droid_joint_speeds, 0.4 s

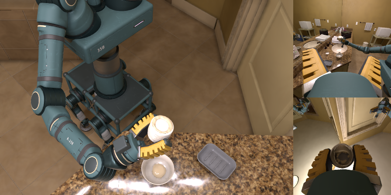R joints 62 112 115 75 159 -60 91, 654 -303 306, 38 75 55, -89 46 -1, 49. L joints 21 19 3 99 65 84 51, 541 195 470, 18 -98 -7, -98 -18 -11, 87. Torso joints 215. Camera 834 -550 890, -39 42 -82, 72 70 2

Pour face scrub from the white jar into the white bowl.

[-0.15, 0.03, 0.36, 0.06, -0.36, 0.04, 0.39, 0.55, -0.01, 0.01, 0.00, 0.00, 0.00, -0.02, 0.01, 0.00, 0.001]
